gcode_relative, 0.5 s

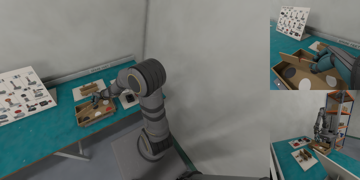R 440 209 894, -12 60 -79, 98 18 -1, 1, tips 13 31 104, 18 43 105, 3 45 105. Base. Camera 6 124 1485, 54 -28 -79, -46 -89 0

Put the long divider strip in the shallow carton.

G91 G1 X-0.4 Y0.0 Z-20.6 A0.3 B0.2 C-7.2 S0.0
